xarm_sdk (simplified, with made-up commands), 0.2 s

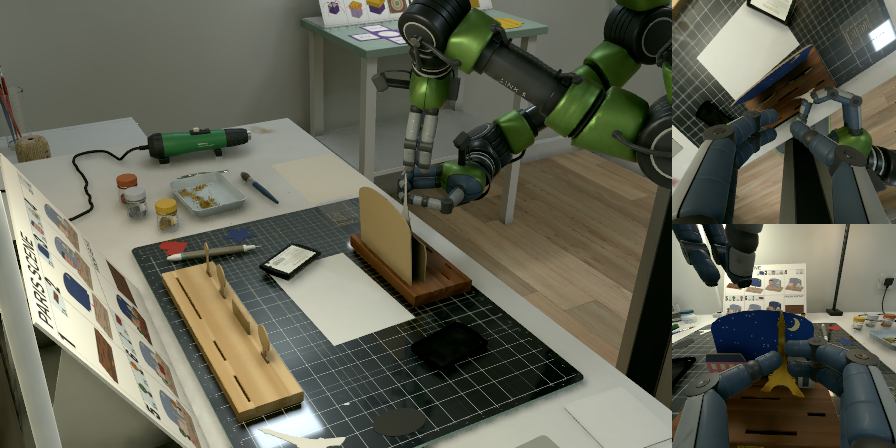R 393 4 114, 86 52 -5, 52 -85 7, 3, tips 0 -11 130, 12 9 130, -12 10 130. L 377 43 197, 8 5 -100, -21 -98 -6, 13, tips 0 15 145, 12 -15 147, -12 -15 147. Base. Camera 466 1067 634, 3 -88 -47, -100 -4 0
right.set_servo_cartesian([392.6, 3.6, 113.7, 125.6, -85.1, 85.6])
right.set_gripper_position(19)
right.move_thumb(0.0, -10.5, 129.9)
right.move_index(11.5, 9.0, 130.3)
right.move_middle(-11.5, 9.8, 130.3)
left.set_servo_cartesian([376.9, 42.6, 196.8, -176.4, -3.9, -12.4])
left.set_gripper_position(89)
left.move_thumb(0.0, 15.3, 145.4)
left.move_index(11.5, -15.0, 146.9)
left.move_middle(-11.5, -14.9, 146.6)
base.move(0.0, 0.0, 0.0)

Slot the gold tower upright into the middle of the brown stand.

right.set_servo_cartesian([384.1, 34.5, 101.1, 124.9, -85.1, 86.7])
right.set_gripper_position(0)
right.move_thumb(0.0, -6.2, 127.4)
right.move_index(11.5, 7.6, 129.5)
right.move_middle(-11.5, 6.2, 128.0)
left.set_servo_cartesian([376.6, 43.3, 181.6, -176.6, -4.0, -12.1])
left.set_gripper_position(90)
left.move_thumb(0.0, 15.8, 145.4)
left.move_index(11.5, -14.8, 146.9)
left.move_middle(-11.5, -14.6, 147.2)
base.move(0.1, -0.1, 0.0)
